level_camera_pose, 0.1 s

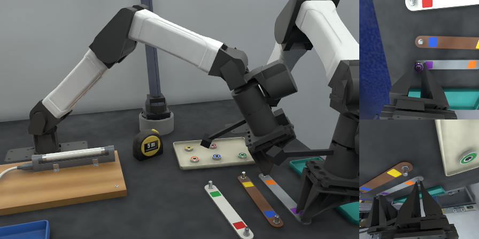R 188 412 692, 50 86 -5, 11 -1 99, 7. L 226 413 543, -15 99 -5, -6 4 100, 21. Camera 434, 0 39 92, 100 0 0
R547603423550586495511499599007 L556603386485599495494504600021

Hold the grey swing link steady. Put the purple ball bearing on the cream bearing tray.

R547603423550586495511499599000 L556601386485599496494503600011
